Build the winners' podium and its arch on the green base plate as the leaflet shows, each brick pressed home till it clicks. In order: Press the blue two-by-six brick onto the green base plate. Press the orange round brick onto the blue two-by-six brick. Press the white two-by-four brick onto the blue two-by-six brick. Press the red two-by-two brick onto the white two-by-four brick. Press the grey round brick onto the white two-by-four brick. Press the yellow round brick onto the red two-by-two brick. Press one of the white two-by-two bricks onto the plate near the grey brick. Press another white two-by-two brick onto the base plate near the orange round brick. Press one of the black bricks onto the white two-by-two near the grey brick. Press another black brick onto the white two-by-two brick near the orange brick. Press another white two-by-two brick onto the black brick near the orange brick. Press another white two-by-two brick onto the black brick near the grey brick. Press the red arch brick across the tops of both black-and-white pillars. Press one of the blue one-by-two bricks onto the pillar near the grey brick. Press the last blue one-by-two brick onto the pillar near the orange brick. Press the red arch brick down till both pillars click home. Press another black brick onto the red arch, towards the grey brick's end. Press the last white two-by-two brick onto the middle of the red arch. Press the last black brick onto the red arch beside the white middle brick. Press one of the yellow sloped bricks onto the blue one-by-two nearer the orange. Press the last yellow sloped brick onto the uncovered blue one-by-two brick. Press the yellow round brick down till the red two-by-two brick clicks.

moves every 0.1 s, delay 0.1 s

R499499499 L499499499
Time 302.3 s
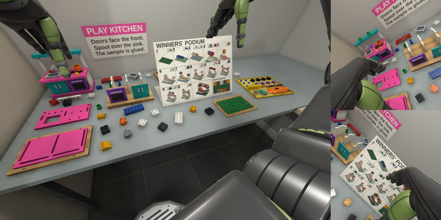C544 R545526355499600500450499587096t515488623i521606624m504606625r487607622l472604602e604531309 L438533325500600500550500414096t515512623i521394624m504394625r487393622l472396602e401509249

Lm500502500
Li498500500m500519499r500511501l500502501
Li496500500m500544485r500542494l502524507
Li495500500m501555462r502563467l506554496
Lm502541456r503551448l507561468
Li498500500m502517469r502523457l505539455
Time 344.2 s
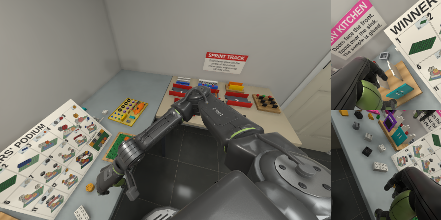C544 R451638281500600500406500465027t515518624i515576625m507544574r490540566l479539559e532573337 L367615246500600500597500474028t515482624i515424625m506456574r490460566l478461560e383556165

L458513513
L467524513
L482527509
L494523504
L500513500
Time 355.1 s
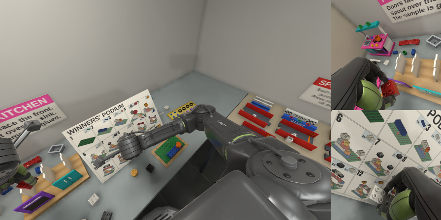C544 R456638319501600500449500586014t515527624i516567625m507545562r490543556l478542551e539590331 L395605279500600501600500499015t514474624i516435625m507455562r490457556l478458551e374542221

L532487514e519471533
L521492508e513483520
L509496503500499499500e506493509
hold
hold
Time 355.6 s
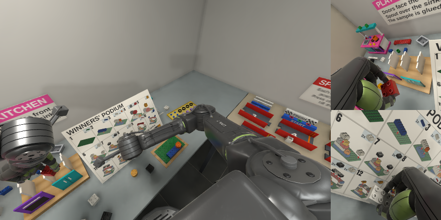C544 R456638319500600500449500586014t515527624i516567625m507545562r490543556l478542551e538590330 L410600286500600500600500500015t514474624i516435625m507455562r490457556l478458551e381530237

hold
Lt507462483
hold
L500499499
hold
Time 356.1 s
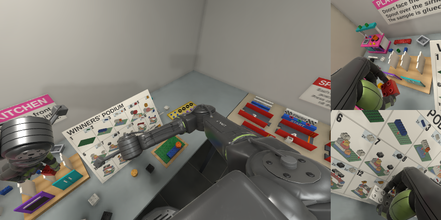C544 R456638319500600500449500586014t515527624i516567625m507545562r490543556l478542551e539590331 L409600286501600500600499501015t516474624i516434625m507455562r490457556l478458551e382530236

hold
hold
B499498501
B496490505
Lt503462484 B493479510
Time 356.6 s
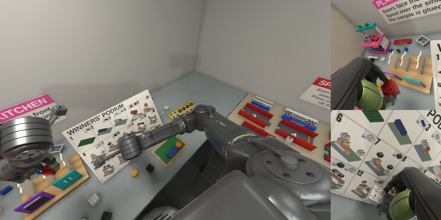C544 R456638319501600500449500586014t515527624i516567625m507545562r490543556l478542551e539590331 L409600286501600500600499501015t518474624i516434625m507455562r490457556l478458551e382530236

B490469515
B486459519
B484451522
B482445525
B481441528
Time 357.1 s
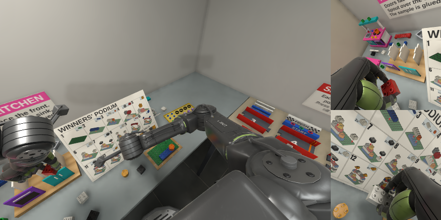C544 R457638319500600500449500586014t515527624i516567625m507545562r490543556l478542551e540590331 L410600286501600501600499500015t517474624i516434625m507455562r490457556l478458551e383530237

B480439529
B480439529
B481440528
Lt502462483 B482443527
B483449524
